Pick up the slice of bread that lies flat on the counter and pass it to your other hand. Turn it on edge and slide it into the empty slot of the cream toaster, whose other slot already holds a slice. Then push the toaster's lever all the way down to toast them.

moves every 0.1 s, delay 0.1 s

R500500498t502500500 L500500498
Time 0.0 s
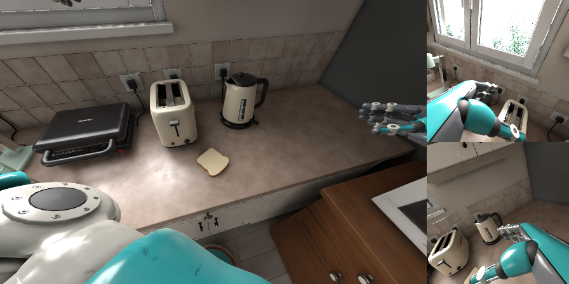C549 R563536291416530544550513586063t510492581i514569582m503570583r492570580l481569568e580561223 L461501321540545580590497457063t510508581i514431582m503430583r492430580l481431568e422509265

Rt516499499
Rt517499498
R500499499t517499498
Rt515500496
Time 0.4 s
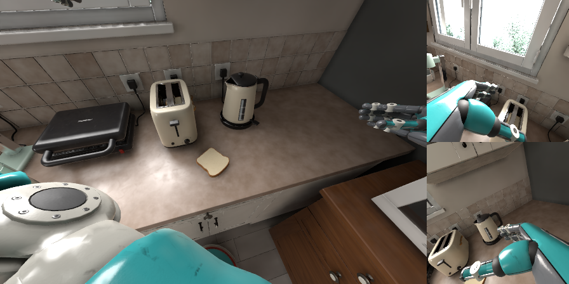C549 R563536291416531544550513586063t525491580i514569582m503570583r492570580l481569568e580561223 L461501321540545580590497457063t510508581i514431582m503430583r492430580l481431568e422509265

Rt513500496
Rt514501495
Rt512501495
Rt512502494
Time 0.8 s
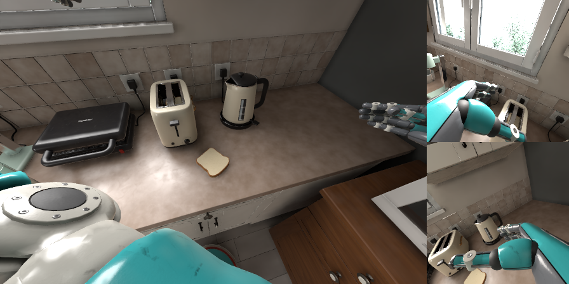C549 R563536291416531544550513586063t542492575i514569582m503570583r492570580l481569568e580561223 L461501321540545580590497457063t510508581i514431582m503430583r492430580l481431568e422509265

Rt514503492
Rt513503491
Rt512503491
Rt511504489
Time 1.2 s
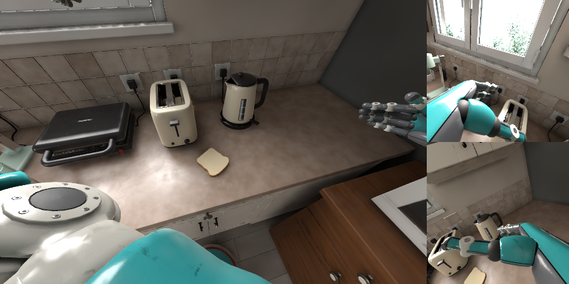C549 R563536291416531544550513586063t558495566i514569582m503570583r492570580l481569568e580561223 L461501321540545580590497457063t510508581i514431582m503430583r492430580l481431568e422509265

Rt510505489
Rt509505489
Rt507504492
R499499497t506503492
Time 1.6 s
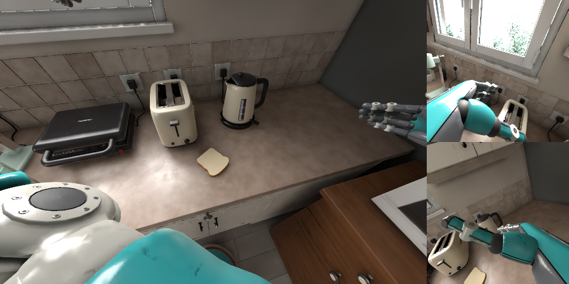C549 R563536291416531544550513586059t571501552i514569582m503570583r492570580l481569568e580561223 L461501321540545580590497457063t510508581i514431582m503430583r492430580l481431568e422509265

Rt506505490
Rt506507487
Rt506507485
Rt504507486
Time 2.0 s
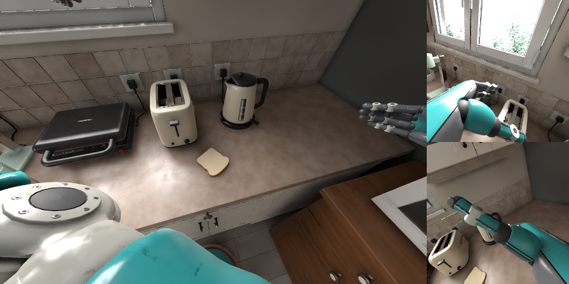C549 R563535291416531544550513586052t578507539i514569582m503570583r492570580l481569567e580561222 L461501321540545580590497457063t510508581i514431582m503430583r492430580l481431568e422509265

hold
L504503501498504501500
L514513507494512503500
L526526513489522506500
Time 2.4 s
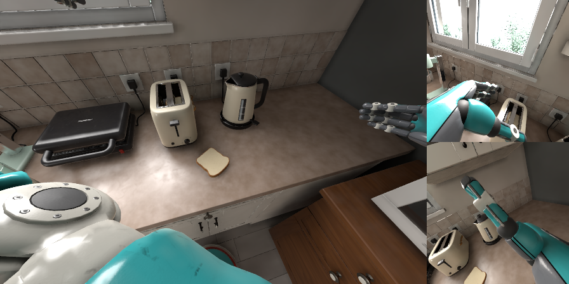C549 R563535291416531544550513586047t581513528i514569582m503570583r492570580l481569568e580561223 L463502321543548577588497453063t510508581i514431582m503430583r492430580l481431568e422509265

L538539516485533507500e503517526
L547550513483542505500e504527531
L551557507485548501500e505535530
L550558499489550495500e505542525
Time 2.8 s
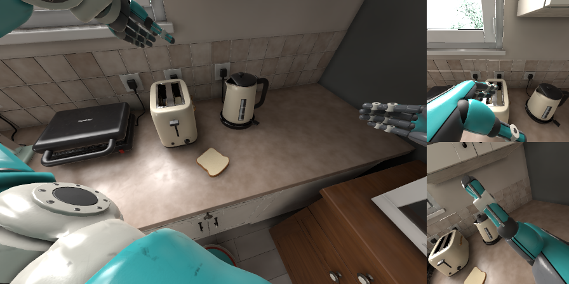C549 R563535291416531544550513586047t581513528i514569582m503570583r492570580l481569568e580561222 L481521327568565535554489416063t510508581i514431582m503430583r492430580l481431568e423515275

Re500499501 L544556493494547488500e505550518
L534551490499539481500e503555507
L522545491503528476500e502554496
L510540493507516475500e501548486
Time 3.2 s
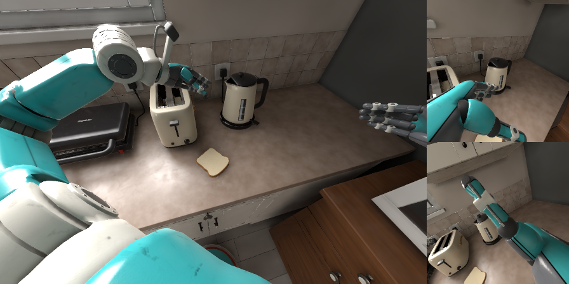C549 R562535291416531544550513586047t581513528i514569582m503570583r492570580l481569568e580561222 L498543323585550482491480402063t510508581i514431582m503430583r492430580l481431568e425536282

L499536496508504478500e500541479
L492532499508496482500e500533477
L489527500508492488500e500524479
L489520500506492493500e500515483
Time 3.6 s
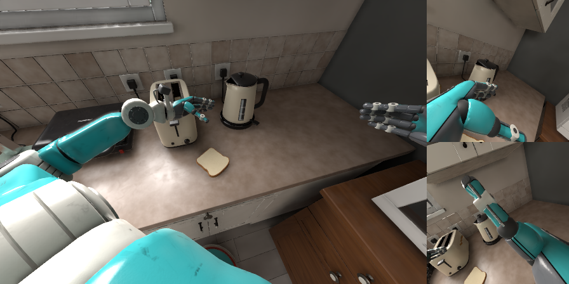C549 R563535291416531544550513586047t581513528i514569582m503570583r492570580l481569568e580561222 L498557323595525483483495401063t510508581i514431582m503430583r492430580l481431568e425554274

L492511500503495497500
L496504499501498499500
hold
hold
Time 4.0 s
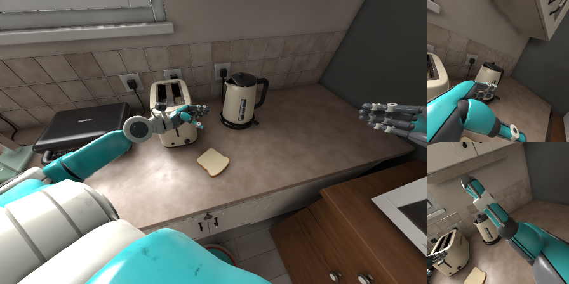C549 R563536291416531544550513586047t581513528i514569582m503570583r492570580l481569567e580561222 L495562324597521490490500401063t510508581i514431582m503430583r492430580l481431568e425559268

hold
hold
hold
L500498497
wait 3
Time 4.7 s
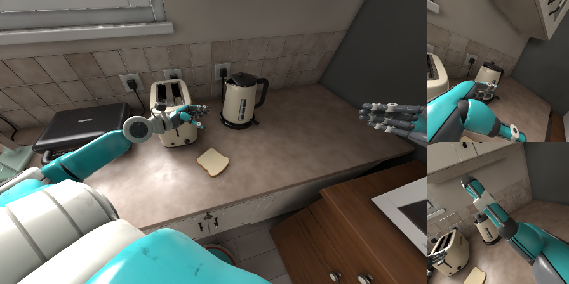C549 R563536291416531544550513586047t581513528i514569582m503570583r492570580l481569567e580561222 L495562323597521490490500401063t510508581i514431582m503430583r492430580l481431568e425559268

R499499498500500501500
R497499500500499505500
R492499504499499513500e497503504
R486499508496498522500e496504506
R481499511493497532500e494505508
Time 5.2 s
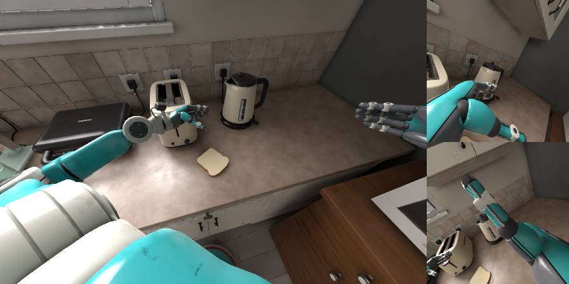C549 R561535292413523543548518586047t581513528i514569582m503570583r492570580l481569567e579562223 L495562323597521490490500401063t510508581i514431582m503430583r492430580l481431568e425559268

R478499514491496541500e492507510
R476499517487495549500e490509511
R475500520481493557500e488509513
R476503523475492563500e486510514
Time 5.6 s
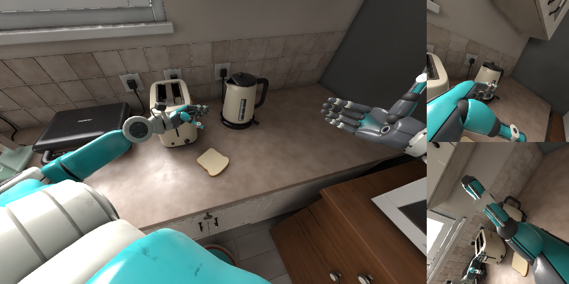C549 R552534298411476538522551583047t581513528i514569582m503570583r492570580l481569567e576565226 L495562323597521490490500401063t510508581i514431582m503430583r492430580l481431568e425559268

R477508525469492568500e484511514
R477515527464491572500e482511514
R476524528459490574500e480510514
R474534528456489574500e479510514
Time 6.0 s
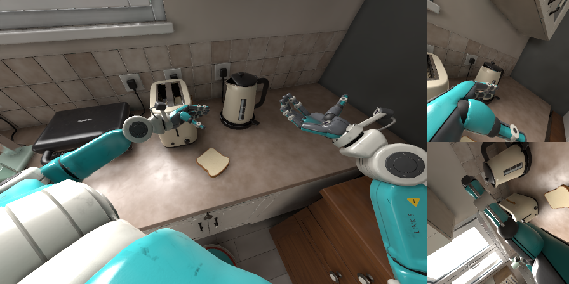C549 R543536310459426553448567553047t581513528i514569582m503570583r492570580l481569567e569569232 L495562323597521490490500401063t510508581i514431582m503430583r492430580l481431568e425559268

R470543526453490573500
R466551522452491571500
R463556515452494568500
R460558507453497563500
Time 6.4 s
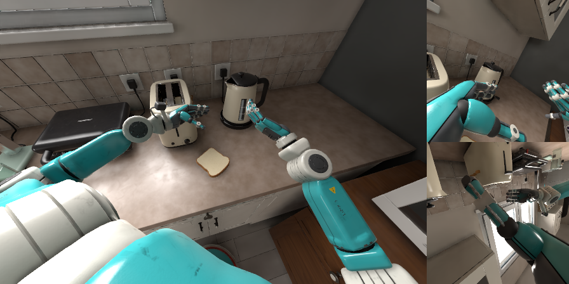C549 R532554323515467593401498515047t581513528i514569582m503570583r492570580l481569567e560574237 L495561323597521490490500401063t510508581i514431582m503430583r492430580l481431568e425559268

R459557500455501557500e479503509
R460555493458504551500e482501509
R464549488462507544500e483501508
R468543485466508537500e484501506
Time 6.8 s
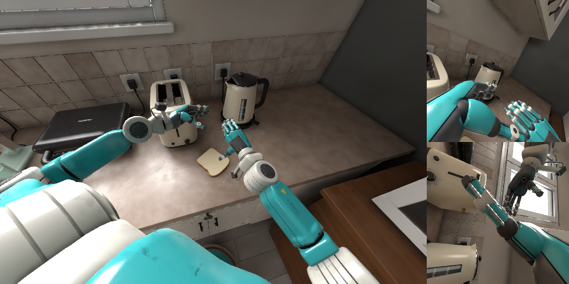C549 R514581324511545589433438540047t581513528i514569582m503570583r492570580l481569567e551576241 L495562323597521490490500401063t510508581i514431582m503430583r492430580l481431568e425559268

R473536484471509529500e486500506
R479528485477509522500e488500505
R485520487483508516500e491500504
R490513490489505511500e494499503
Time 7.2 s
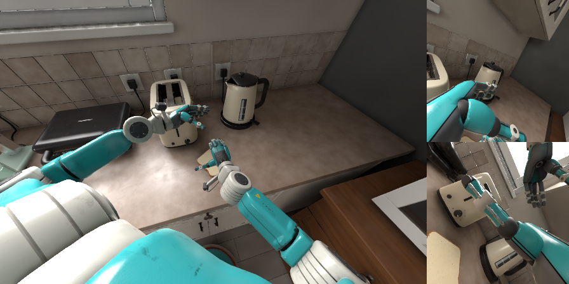C549 R502598318492579561469440574047t581513528i514569582m503570583r492570580l481569567e545577242 L496562323597521490490500401063t510508581i514431582m503430583r492430580l481431568e425559268

R496506494494503505500
R499501497
hold
hold
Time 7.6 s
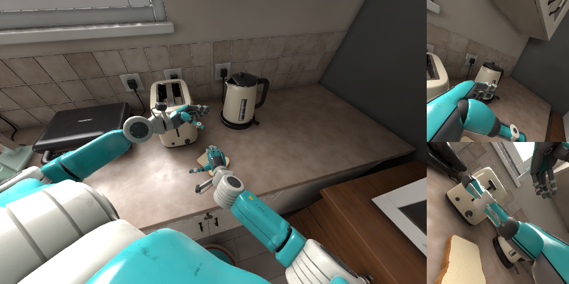C549 R499603316487584553479446581047t581513528i514569582m503570583r492570580l481569567e544577243 L496562323597521490490500401063t510508581i514431582m503430583r492430580l481431568e425559268

hold
hold
hold
R501498499
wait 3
R500501498 L501501498
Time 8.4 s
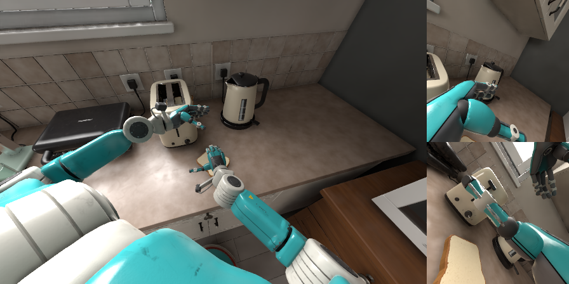C549 R499602316487584553479446581047t581513528i514569582m503570583r492570580l481569567e544577243 L496562323597521490490500401063t510508581i514431582m503430583r492430580l481431568e425559268

R500507498e503503505 L501507498e505517498
R501515498e504512506 L500515498e508532496
R501522498e502520503 L500521498e509538496
R500524498e499522501 L501522498e509536496
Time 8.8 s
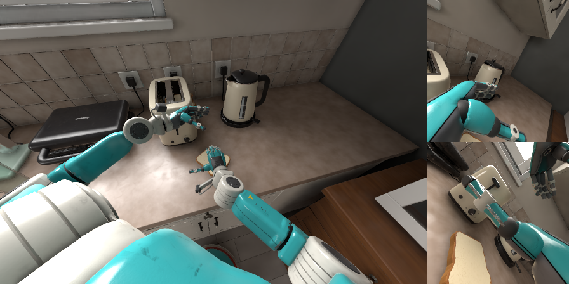C549 R499603316487584553479446581047t581513528i514569582m503570583r492570580l481569567e545576244 L495562323597521490490500401063t510508581i514431582m503430583r492430580l481431568e427562267

R500520499e499521502 L501520498e508532498
R500513499e501517502 L500513498e506525499
L500505498e505515500
R501500498
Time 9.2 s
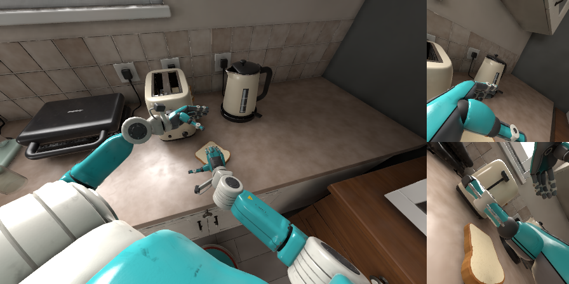C549 R499602315487584553479446581047t581513528i514569582m503570583r492570580l481569567e545576244 L495562322597521490490500401063t510508581i514431582m503430583r492430580l481431568e430567265

hold
hold
hold
R499506501e497498504
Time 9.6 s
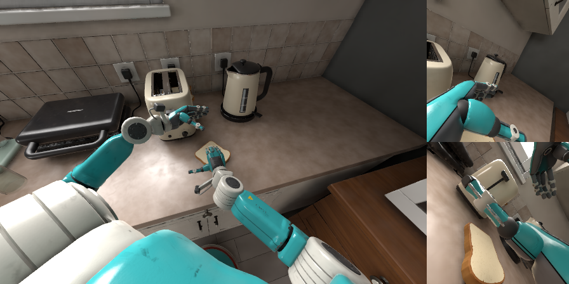C549 R499602315487584553479446581047t581513528i514569582m503570583r492570580l481569567e545576243 L495562322597521490490500401063t510508581i514431582m503430583r492430580l481431568e430568265

R499512504500500501500e493496507
R499517507e488497507
R499521508e482499504
R499520505e481501502
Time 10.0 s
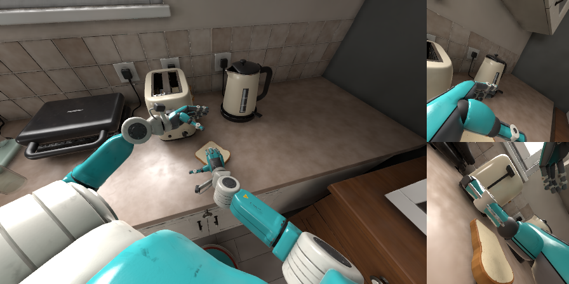C549 R498608318486584553480446581047t581513528i514569582m503570583r492570580l481569567e542575245 L495562322597521490490500401063t510508581i514431582m503430583r492430580l481431568e430568265

R501515500
R510509492501499500500
R520503484
R527501479501499501500
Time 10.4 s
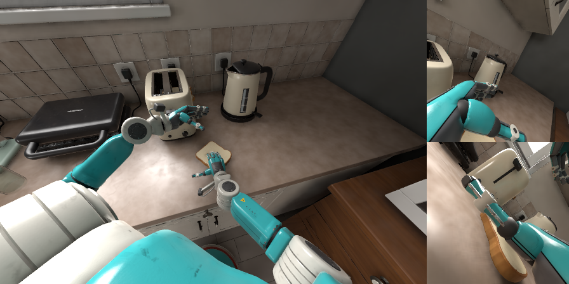C549 R499614318486584553479445581047t581513528i514570582m503570583r492570580l481569567e539576244 L495562322597521490490500401063t510508581i514431582m503430583r492430580l481431568e430568264

R530500477501499501500
R530500477502499500500
R530500477502499500500
R530500477501498500500e527498479
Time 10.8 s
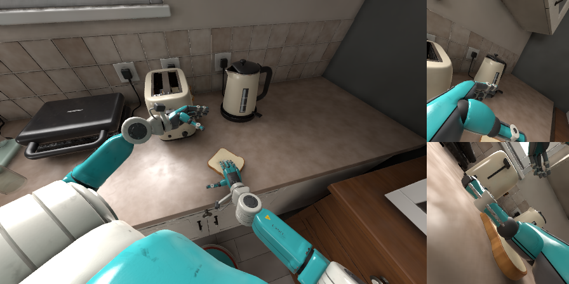C549 R513614308485582555478443579048t581513528i514570582m503571583r492571580l481569567e551579235 L495562322597521490490500401063t510508581i514431582m503430583r492430580l481431568e430568265

R530500477501498500500e525496478
R531500478501499501500e521497476
R529500478501499501500e516497475
R523500482
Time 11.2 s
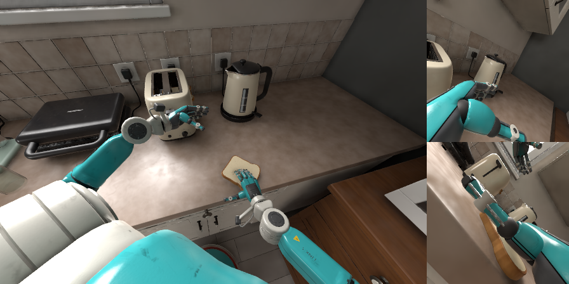C549 R525614299483581555477442578048t581513528i514570582m503571583r492571580l481569567e562578225 L495562323597521490490500401063t510508581i514431582m503430583r492430580l481431568e430568265

R516500488501499500500
R508500494
R503500497
hold
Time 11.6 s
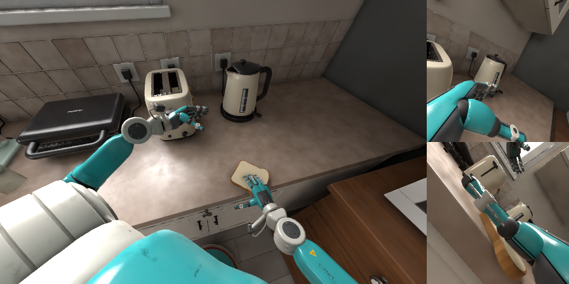C549 R531614295482581556476441577048t581513528i514570582m503571583r492571580l481569567e565578218 L495562323597521490490500401063t510508581i514431582m503430583r492430580l481431568e430568265

hold
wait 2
R502500498500499500500t493490519
R504499498501497500500t479483536
R507499497502493501500t460481544m500499500
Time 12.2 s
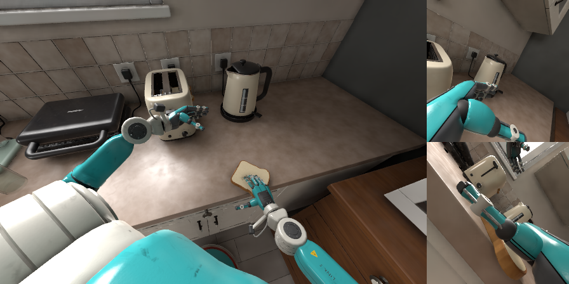C549 R531614295481581556475441577053t578507538i514570582m503571583r492571580l481569567e565578217 L495562323597521490490500401063t510508581i514431582m503430583r492430580l481431568e430568265

R510500496502489501500t443488535
R514501495502487501500t451495519
R516501494503485502500
R516501494503484502500t487501501
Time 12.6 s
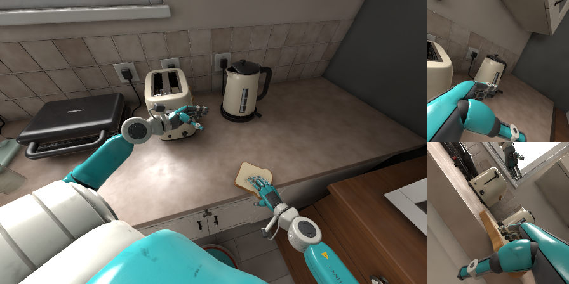C549 R535615294473579555465439571063t525491580i514570582m503570582r492570580l481568567e562580214 L495562323597521490490500401063t510508581i514431582m503430583r492430580l481431568e430568265

R515501495503484502500l501499501
R514500496503486502500t496501500
R512500497503488502500
R508500497502491501500l500501500
